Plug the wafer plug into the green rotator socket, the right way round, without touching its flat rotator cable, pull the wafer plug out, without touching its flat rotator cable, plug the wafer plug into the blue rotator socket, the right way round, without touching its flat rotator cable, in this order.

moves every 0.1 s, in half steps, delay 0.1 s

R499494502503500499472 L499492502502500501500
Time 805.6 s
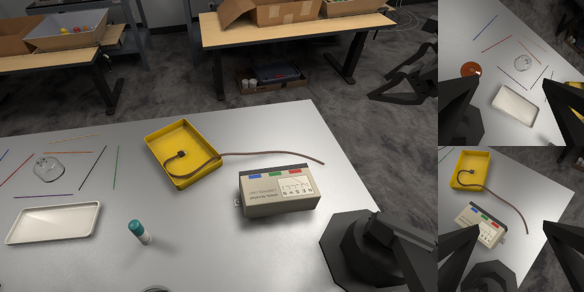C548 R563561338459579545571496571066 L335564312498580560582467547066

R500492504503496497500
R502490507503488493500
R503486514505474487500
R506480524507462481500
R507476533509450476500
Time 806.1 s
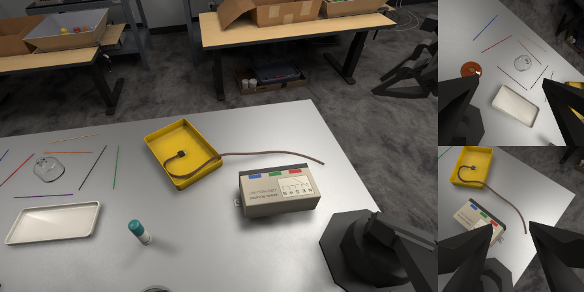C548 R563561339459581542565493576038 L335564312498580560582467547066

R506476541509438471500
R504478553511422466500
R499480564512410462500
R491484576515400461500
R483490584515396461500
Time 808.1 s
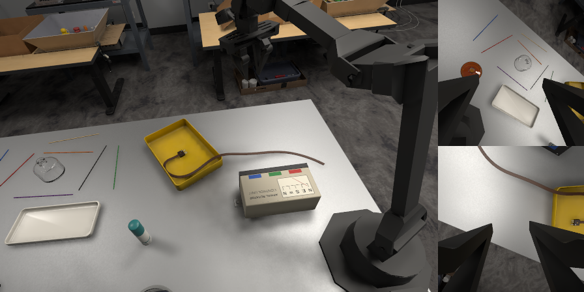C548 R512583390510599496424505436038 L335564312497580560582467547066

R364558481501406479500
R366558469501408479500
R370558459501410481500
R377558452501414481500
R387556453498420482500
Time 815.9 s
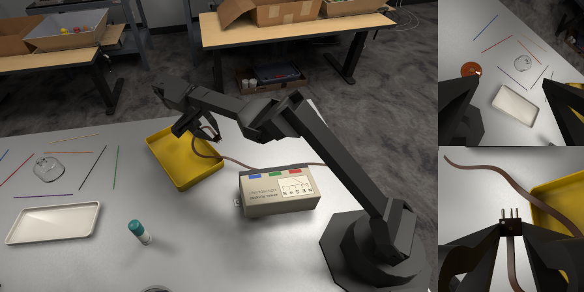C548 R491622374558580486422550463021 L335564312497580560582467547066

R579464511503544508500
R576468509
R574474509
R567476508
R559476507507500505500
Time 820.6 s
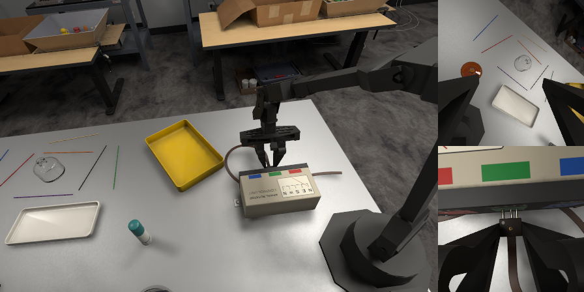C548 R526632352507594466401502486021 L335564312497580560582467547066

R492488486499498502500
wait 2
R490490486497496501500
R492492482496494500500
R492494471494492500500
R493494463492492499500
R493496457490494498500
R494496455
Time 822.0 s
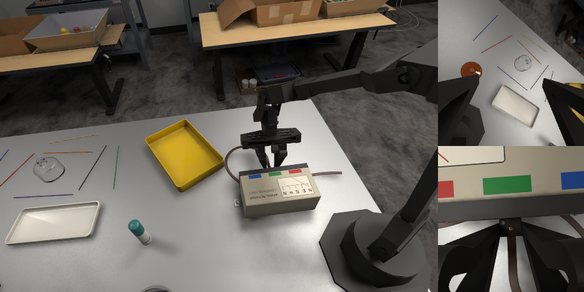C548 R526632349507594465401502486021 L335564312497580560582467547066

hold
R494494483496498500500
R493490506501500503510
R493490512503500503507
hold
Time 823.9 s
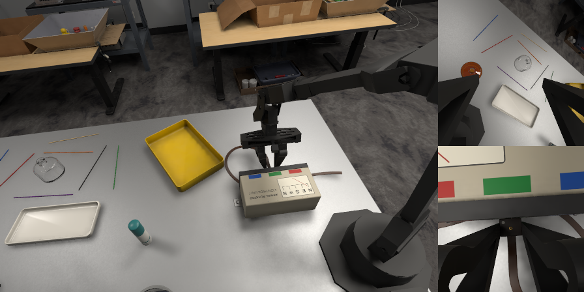C548 R526632349507594465401502486021 L335564312497580560582467547066

R499480547517504506500
R499480549
R498480551
R499482549512504507500
R499484542507502505500
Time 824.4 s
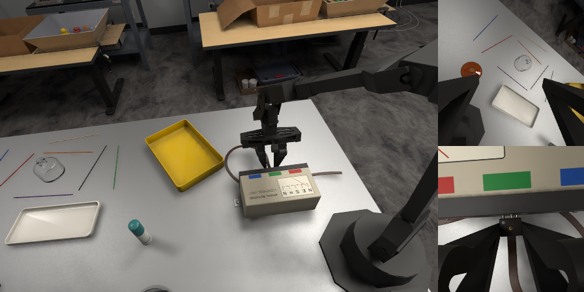C548 R526632351506594468401502486021 L335564312497580560582467547066

R497492518499500502500
R493496506496498500500
R491496507
R490494509499498502500
hold
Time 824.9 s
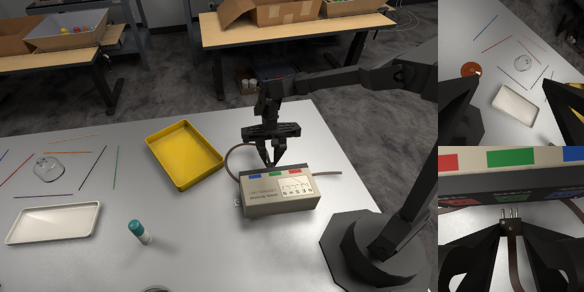C548 R526631354506594468401502487021 L335564312497580560582467547066

hold
hold
R481490506501498503500
R469488503499500502500
R451488501
R438488500
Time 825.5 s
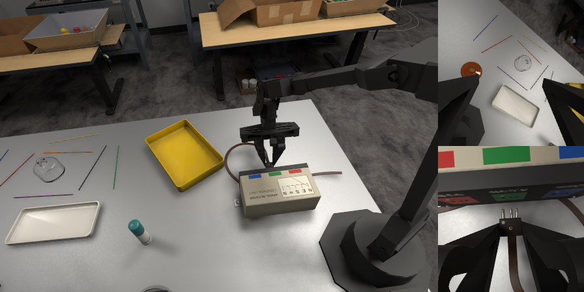C548 R525631355506594466401502487021 L335564312497580560582467547066

R432490500
R432492498
R443494498
R456492498
R472490496502500505500
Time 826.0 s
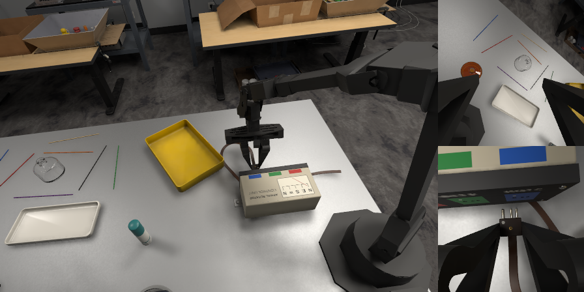C548 R515632353506594466401502487021 L335564312497580560582467547066

R486486492
R491484490
R493484489
R493482491505500504500
R493482495
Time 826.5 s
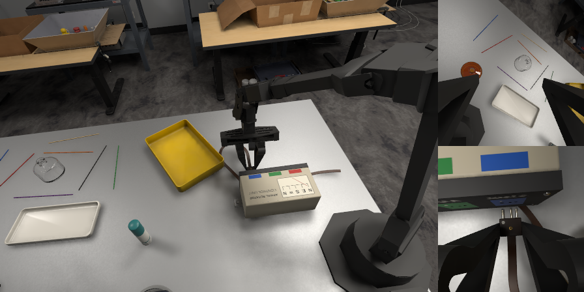C548 R512632352506593465401501487021 L335564312497580560582467547066

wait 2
R496482500505498504500
R497482501505496504500
R499484502
R501484503504498506500
R497484501
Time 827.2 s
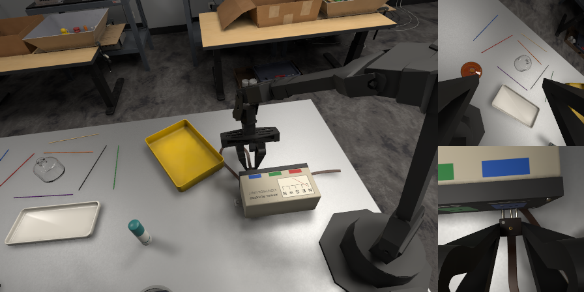C548 R513632351506594466401502486021 L335564312497580560582467547066

R494482498
R493482495
R493484491503500503500
R492484486501500503500
R492486482
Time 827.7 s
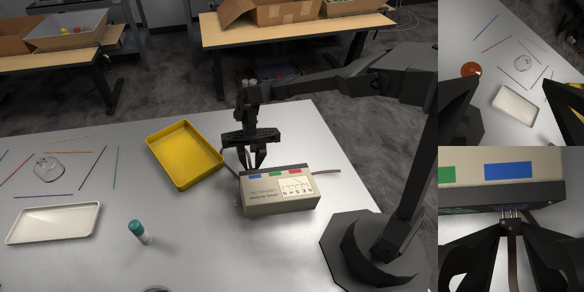C548 R513632350506594466401501486021 L335564312497580560582467547066

hold
R492486482499496502500
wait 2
R486486491499494502500
R484488496500494504500
R483486494
R485484488
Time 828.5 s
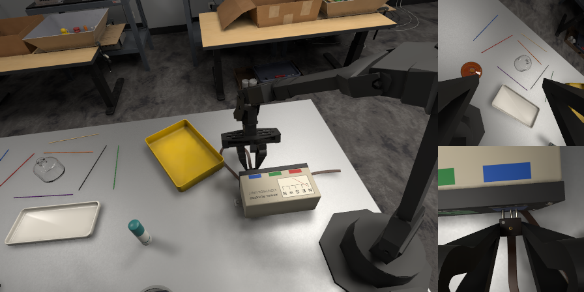C548 R513632350505594466401501487021 L335564312497580560582467547066

R487484484 L501494503
R487484482499498502500
R490486481
R492486482497498501500
hold
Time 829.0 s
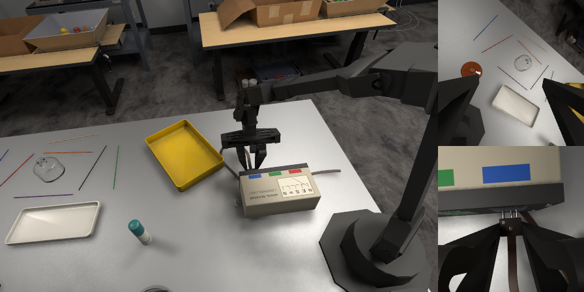C548 R513632350506594466401501486021 L335564312497580560582467547066

hold
R489492483496494500500
R488496481
R490496470492492499500
R492496459490492498500
R494496455
R493494450
R494494448
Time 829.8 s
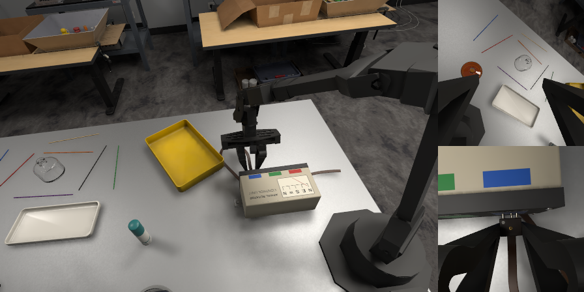C548 R513632349506593465401501486021 L335564312497580560582467547066

R492494448
R493494446
R493494446
hold
hold
R494492481496496500500
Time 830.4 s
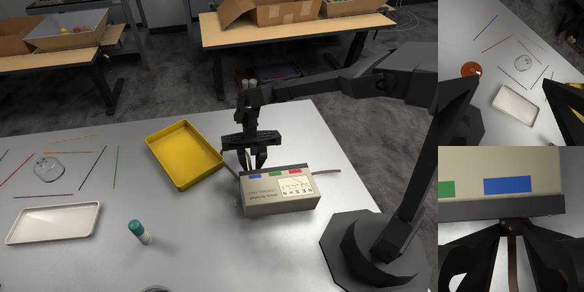C548 R513632348505594465401501486021 L335564312497580560582467547066

R496488505501498503510
R496488511503500503500
hold
R494488515
R494486515505500504500
R494470517507502505500
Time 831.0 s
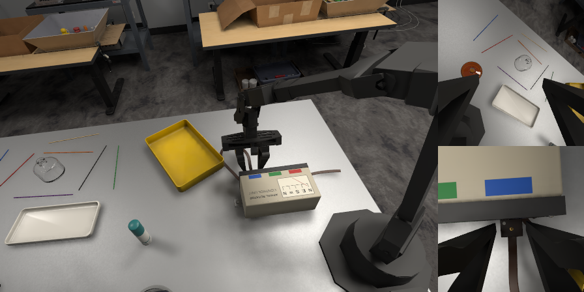C548 R513632348506593465401501486031 L335564312497580560582467547066

R492452521
R491422529
R490396539509502505500
R492380544
R493378547
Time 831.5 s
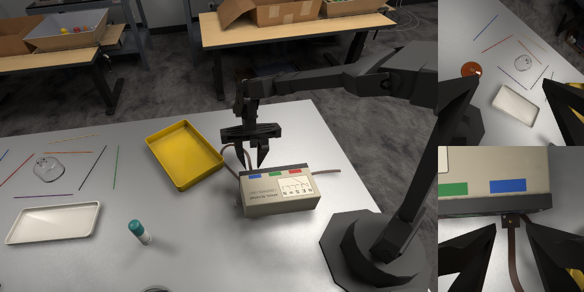C548 R513625350506594465401501486031 L335564312497580560582467547066

R496396544505504504500
R497418537503504503500
R498444527
hold
hold
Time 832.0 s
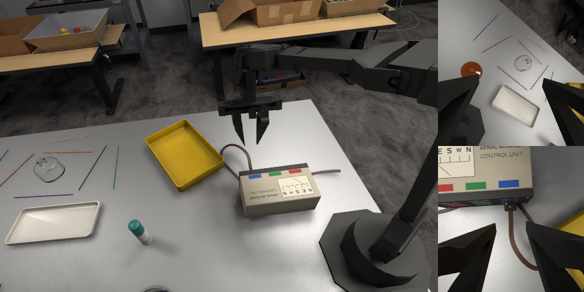C548 R512609357505594465401501487031 L335564312497580560582467547066

hold
hold
hold
hold
hold
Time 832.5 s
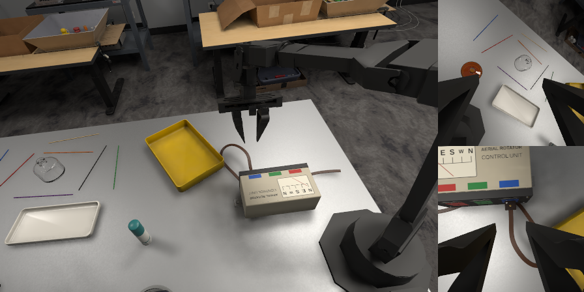C548 R512608357505594465401501487031 L335564312497580560582467547066

hold
hold
hold
hold
hold
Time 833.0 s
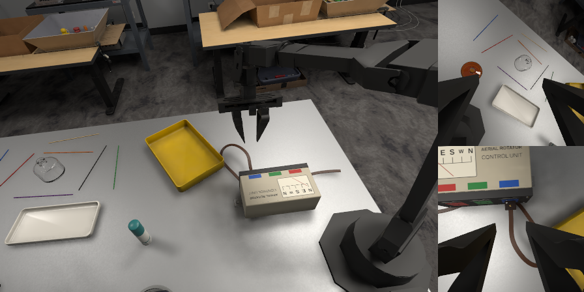C548 R512608357505594465401501487031 L335564312497580560582467547066

done
